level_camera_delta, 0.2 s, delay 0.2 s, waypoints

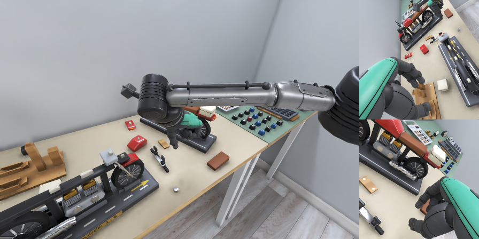R 22 305 358, 4 100 6, 60 -7 80, 10, tips 15 29 125, 16 64 125, 6 44 74, -10 40 66, -21 39 59. L -377 140 163, 0 100 0, -65 0 -76, 36, tips 15 -22 124, 24 -72 126, 6 -72 125, -10 -40 66, -21 -39 59. Base. Camera 428, 4 54 84, 100 -7 0

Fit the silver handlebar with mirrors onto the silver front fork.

R460535510501538500499t500500499i500500500m500500499r500500500l500500500 L500500500500501500501t500501500i500500500m500500500r500500500l500500499 B500499500
